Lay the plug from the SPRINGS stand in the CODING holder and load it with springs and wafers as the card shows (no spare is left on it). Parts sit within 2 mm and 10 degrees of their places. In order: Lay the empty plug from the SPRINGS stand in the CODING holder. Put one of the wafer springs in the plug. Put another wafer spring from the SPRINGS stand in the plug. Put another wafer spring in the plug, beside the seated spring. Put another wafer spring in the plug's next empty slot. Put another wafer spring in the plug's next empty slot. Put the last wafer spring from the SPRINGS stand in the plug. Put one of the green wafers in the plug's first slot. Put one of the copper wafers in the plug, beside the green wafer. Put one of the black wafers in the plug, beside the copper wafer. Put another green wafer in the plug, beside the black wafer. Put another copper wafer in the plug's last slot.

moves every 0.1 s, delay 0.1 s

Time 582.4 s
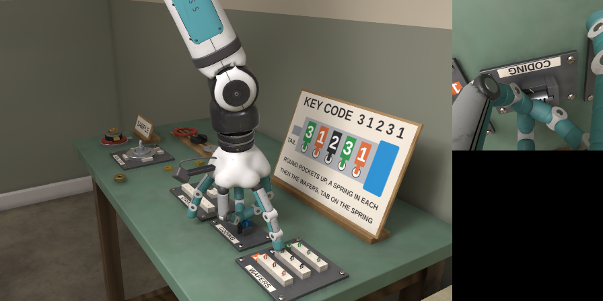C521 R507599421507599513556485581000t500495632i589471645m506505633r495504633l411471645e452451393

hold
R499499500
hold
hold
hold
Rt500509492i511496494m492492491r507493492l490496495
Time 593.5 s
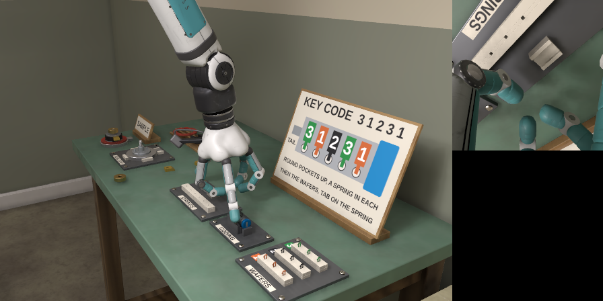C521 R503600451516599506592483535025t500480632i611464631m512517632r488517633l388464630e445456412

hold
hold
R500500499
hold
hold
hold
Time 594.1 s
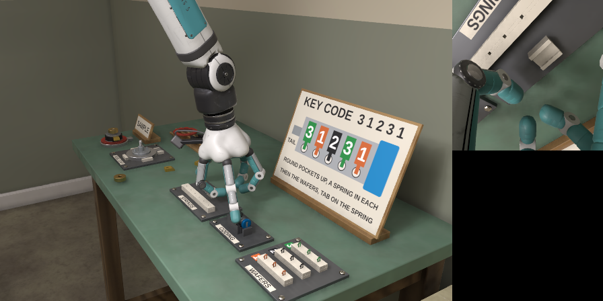C521 R503601451516599506592483534025t500480632i611464631m512517632r488517633l388464630e445457412

hold
R499500499
hold
hold
hold
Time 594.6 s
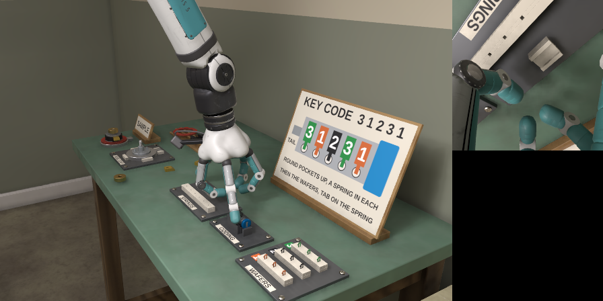C521 R503601451516599505592483534025t500480632i611464631m512517632r488517633l388464630e445457412

hold
R500500498l498499498
hold
Rl497499497
Rl499500499
hold
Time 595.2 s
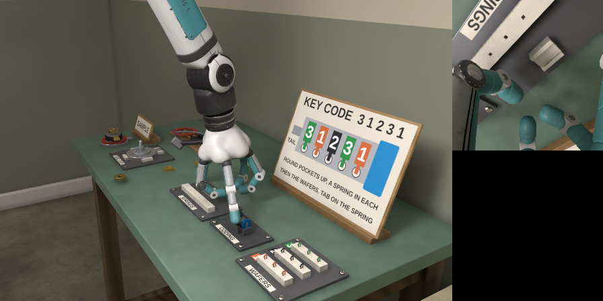C521 R503601451516599505592483535025t500480632i611464631m512517632r488517633l386463628e445457412

Rl501501501
hold
R499499499
R499500499
R498500498
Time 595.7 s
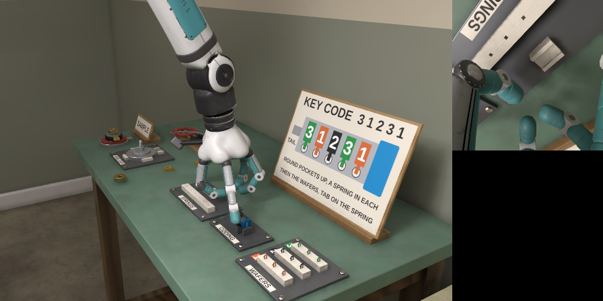C521 R503601451516599506592483534025t500480632i611464631m512517632r488517633l387464629e445457412

hold
R498500498
hold
R498500498
hold
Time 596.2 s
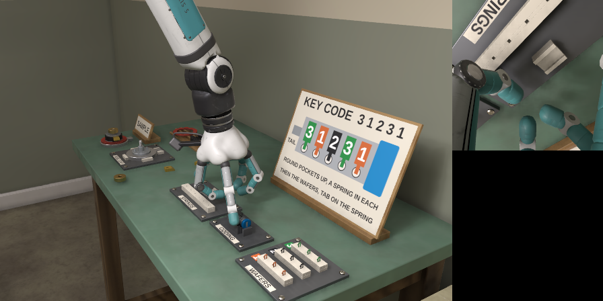C521 R502602450516599505592483535025t500480632i611464631m512517632r488517633l387464629e445457412

R499500498l501499501
R499500498
R498499497
R499497498
R499496498l500501500
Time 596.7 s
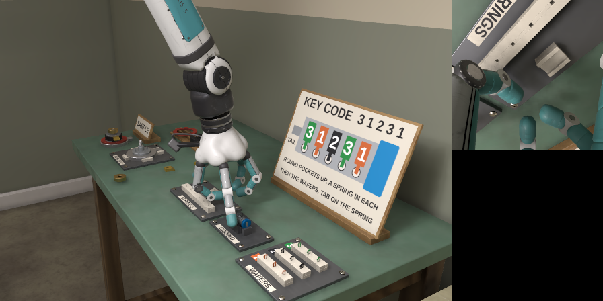C521 R502602450516599506592483535025t500480632i611464631m512517632r488517633l387463629e445457412

R499494499
R500492499
R501492500l499500499
R501493500
R501494500
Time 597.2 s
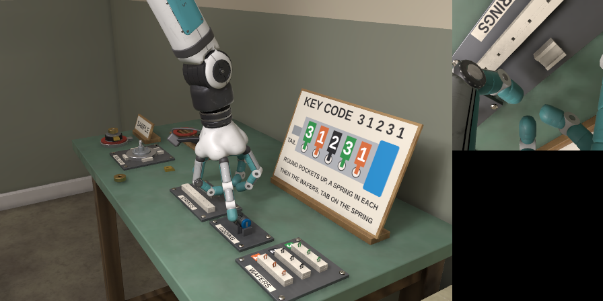C521 R502599450516599506592483534025t500480632i611464631m512517632r488517633l387464629e444454411

R501496500
hold
hold
hold
R500497498
R500495496
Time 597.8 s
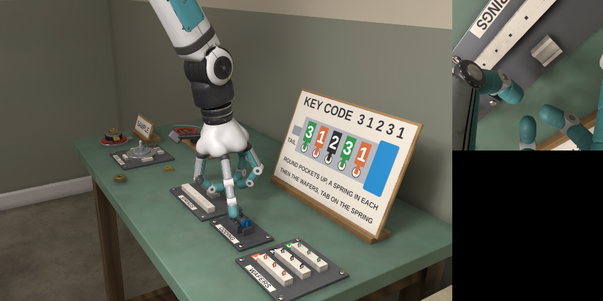C521 R502598450516599506592483535025t500480632i611464631m512517632r488517633l387464629e444454411

R502495490
R504497483
R506498472
R509499463
R510500458
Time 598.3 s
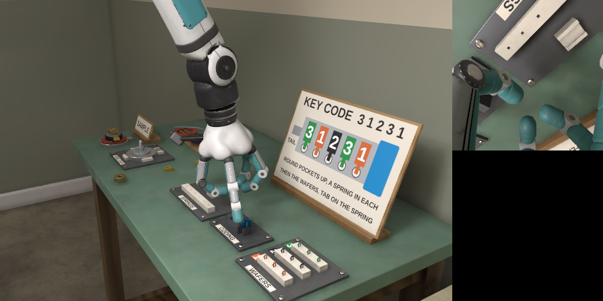C521 R505596441516599506592483535025t500480632i611464631m512517632r488517633l387464629e445451407

R511500458
R508502467
R505504477
R502505488
R501505495
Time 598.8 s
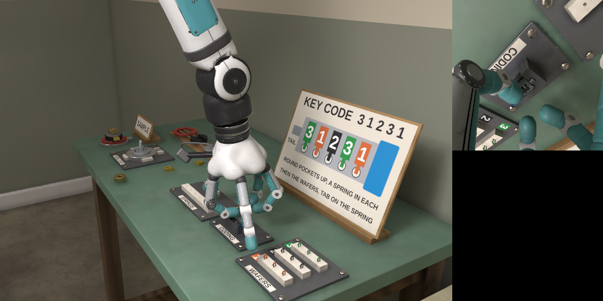C521 R509598424516599506592483535025t500480632i611464631m512517632r488517633l387464629e450450397

R500505499
hold
R499501500
hold
Rt500499501
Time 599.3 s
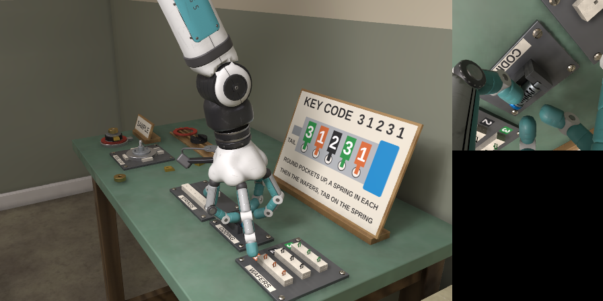C521 R509600424516599506592483535025t500480632i611464631m512517632r488517633l387464629e451451397

hold
hold
Rt500499501
hold
hold
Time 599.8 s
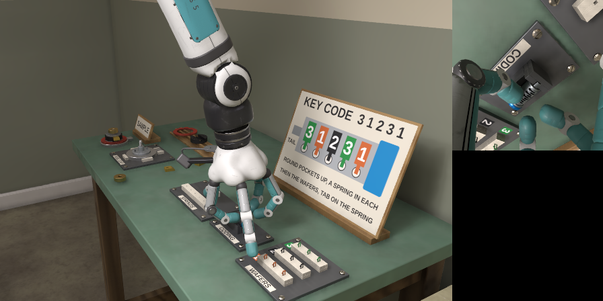C521 R509600424516599506592483535026t500479632i611464631m512517632r488517633l387464629e451452397

R499500499
R499501499
R499502499
R500501499
R500500499
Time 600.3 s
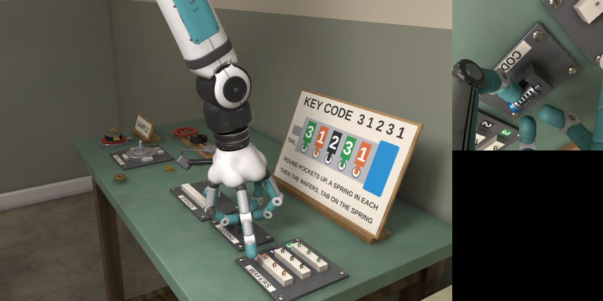C521 R509601424516599506592483535026t500478633i611464631m512517632r488517633l387464629e451452397

hold
Rt500501500
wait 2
R499500500500499500500
R498500500500498500500
R498500501501497500500
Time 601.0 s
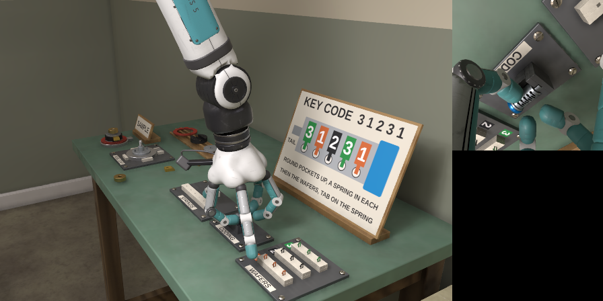C521 R509601424516599506592483535026t500479633i611464631m512517632r488517633l387464629e451452397

R498499501501496500500
R497499501500496500500
R497499501500496500500
R497499501500496500500
R497499500500496499500
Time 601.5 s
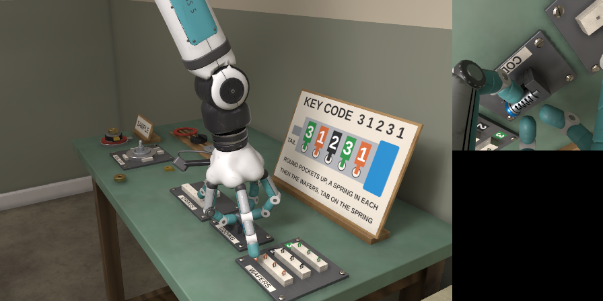C521 R508601425515599507589483542026t500479633i611464631m512517632r488517633l387464629e451452397

R497499501500496499500
R498499501500496500500
R498499501500496500500
R498499501500497500500
R497499501500498500500
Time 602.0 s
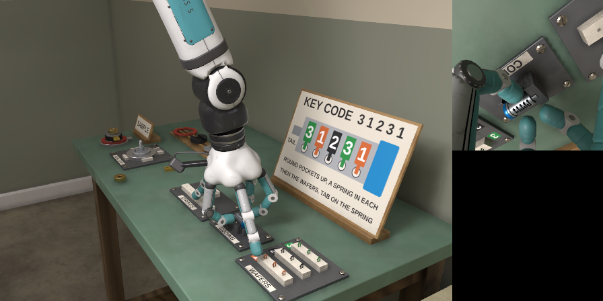C521 R507601426515598508586483548026t500479633i611464631m512517632r488517633l387464629e450451398

hold
R499499499500499500500
R499498499
R499497499
R500496499
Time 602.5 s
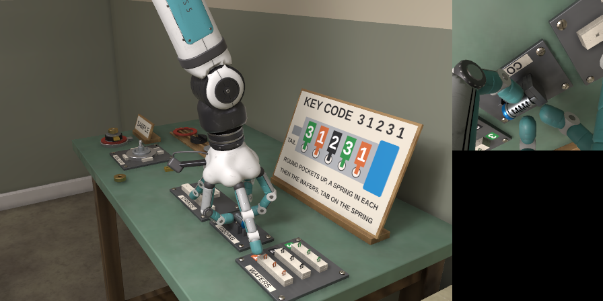C521 R506601426515599508585483550026t500479633i611464631m512517632r488517633l387464629e450451398

R501494499
R503492498
R504491497
R504492496
R503494497
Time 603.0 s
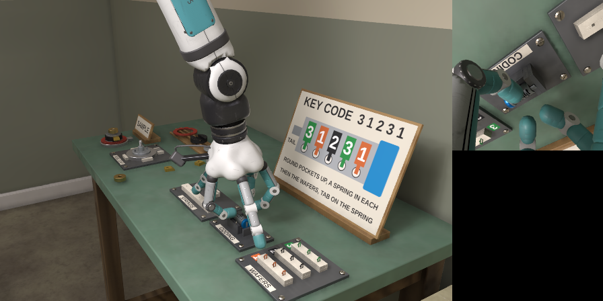C521 R508597425515599508585483550026t500479633i611464631m512517632r488517633l387464629e449449397

R502496498
hold
hold
hold
R501499497t500503500m498497500r502497500
R504499495t500502498i501500499m499499499r501498499l501500501
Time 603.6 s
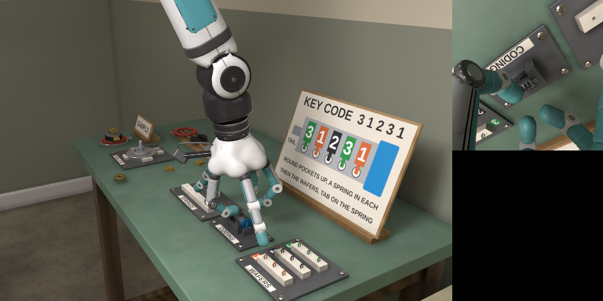C521 R508596425515599508585483550026t500479633i611464631m512517632r488517633l387464629e449448396

R507499492t500507496i499500501m497495497r503495497l504501504
R510499488500500501500t500501500i502499498m499499500r501498500l500499500
R517499480500500503500t500502499i501499499m499498499r502498499l501500501
R524500472499500505500t500498502i502499498m501501502r500501502l498500498
R530500467498500506500m500500501l499500499
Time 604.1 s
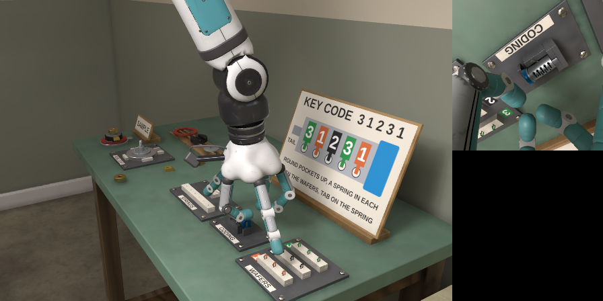C521 R515596418512599508585486550017t500484631i612463630m510514631r490513631l388463630e452450392

R532500465498500508500i501500499
R531501467498500509500
R527504471498499509500
R518508480497499509500i502500498
R509511489497500508500
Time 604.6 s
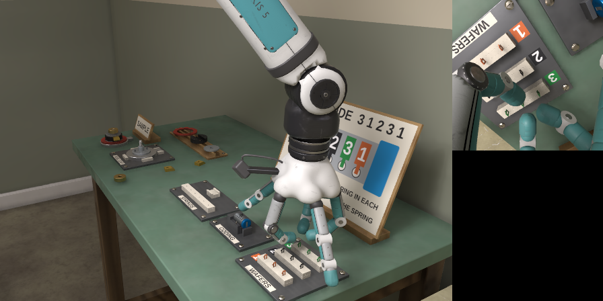C521 R530598401496600504586501551019t500483632i611464631m510514632r490514633l387463629e460463382

R503510496498500506500
R500507499499500504500i503499497
R499504500499500502500
R499503500
R500501501500500500500
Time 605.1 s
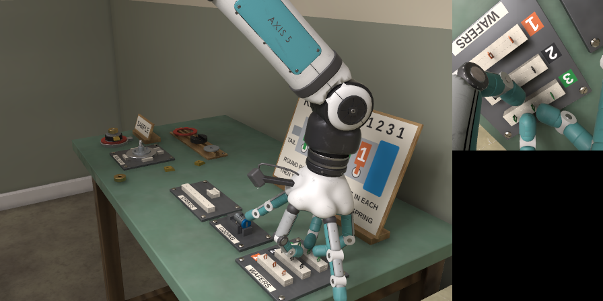C521 R532602399487599501585511551019t500482632i612464630m510514632r490514633l387463629e464474382

Ri502499498
hold
hold
Ri500500499
hold
R498499500
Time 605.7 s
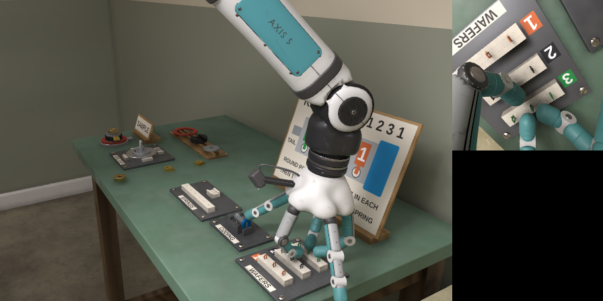C521 R532603400487599501585511551019t500482632i613463629m510514632r490514633l387463629e464475382

Ri503499497
Ri504499496
R499498500i504499496
hold
Ri504499496
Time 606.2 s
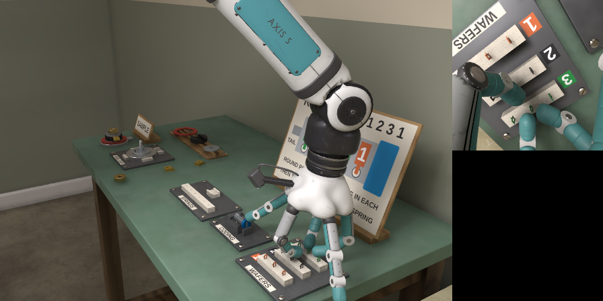C521 R532603400487599501585511551019t500482632i610464632m510514632r490514633l387463629e464475382

Rt500503500i503499497m498498500r502497500
Rt500505500m497496500r503496500
Ri502499498r503496500
Rt500501500m500499500r500499499
Rt500503498i501499499m498497498r502496498l502501502
Rt500507495i498501502m496495495r504494495l506502505
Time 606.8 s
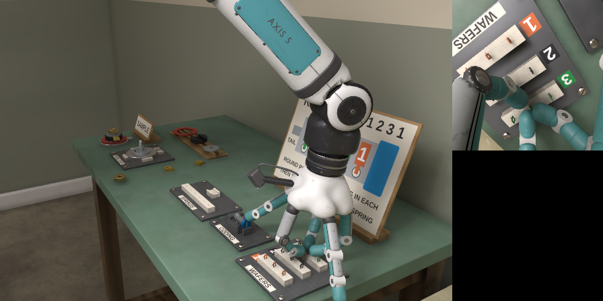C521 R532603400487599501585511551010t500487632i611464631m508511632r492511632l387463629e464475382

Rt500509493i494502505m494493494r506492494
Rt500498502i502499498m501501501r500502501l498499498
Rt500498502i503499497m499500500r501501500l498499498
Rt500496505i505498495m500502503r500503503l495498496
Rm499502502r500502502
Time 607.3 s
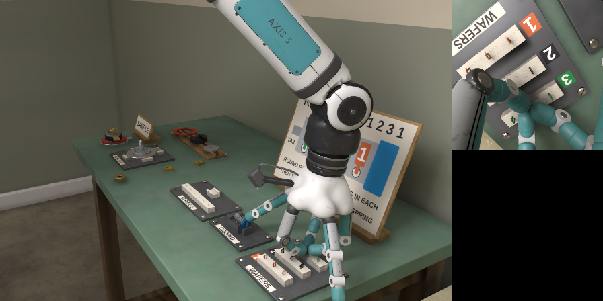C521 R532603400487599501585511551005t500490630i611464631m507508631r493508631l390464631e464475382

hold
Rm499501501
hold
R499498500
R499497500
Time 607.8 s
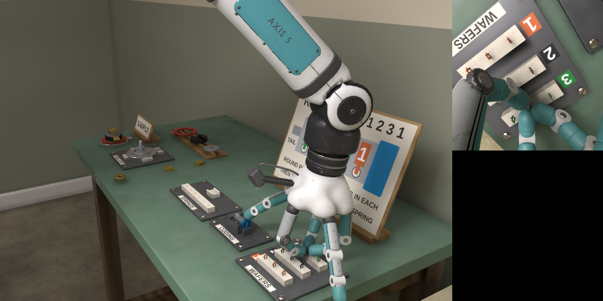C521 R532602400487599501585511551007t500489633i613463629m507510633r493509633l387463629e464475382

R499495500r501500500
R499493499m500499499
R499490499
R498488501
R492487505500499500500
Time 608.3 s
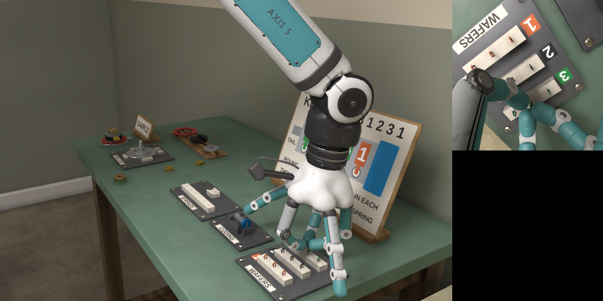C521 R532599400487599501586511551007t500489633i613463629m507509633r493509633l387463629e463472382

R485487510500497499500
R479490514501493499500
R475493517501490498500
R474497519501488498500
R473498519501487497500
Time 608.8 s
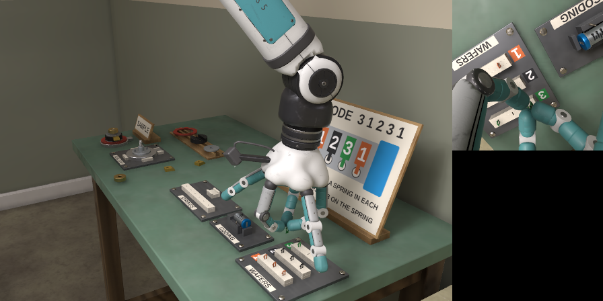C521 R522595407489599501579508560007t500489633i613463629m507509633r493509633l387463629e459462385

R473499519501485497500
R473499518501484497500
R476500516501483497500
R479500514501483497500
R484501511501484497500
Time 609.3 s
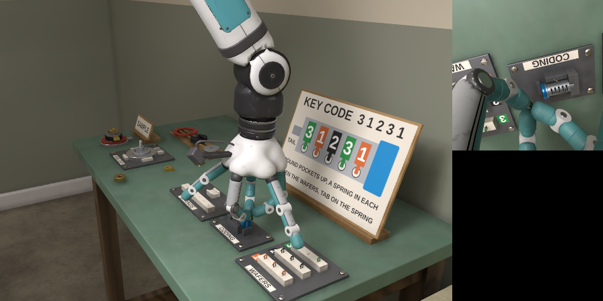C521 R509595416495600500558503581007t500489633i613463629m507509633r493509633l387463629e454453392

R488502508501485497500
R492503505501486498500
R495504502501487498500
R498504500501490498500
R499503499501493499500
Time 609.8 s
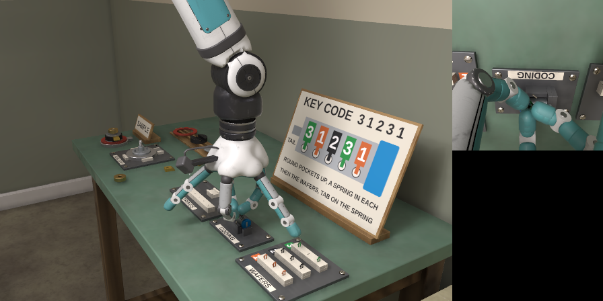C521 R504597420500600501535499594007t500489633i613463629m507509633r493509633l387463629e451450395

R500502499500496499500
R500502499
hold
hold
R499499499501500500500
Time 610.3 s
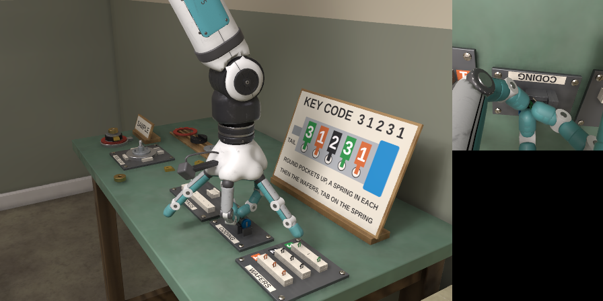C521 R504598420501600501530499595007t500489633i613463629m507509633r493509633l387463629e451451395

hold
hold
hold
R500500500
R500501500
R499501500
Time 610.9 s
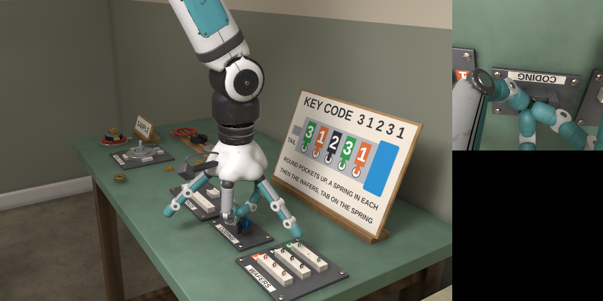C521 R504598420501600502530498595007t500489633i613463629m507509633r493509633l387463629e451451395

R499501500
R499501499
hold
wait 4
R499500500
hold
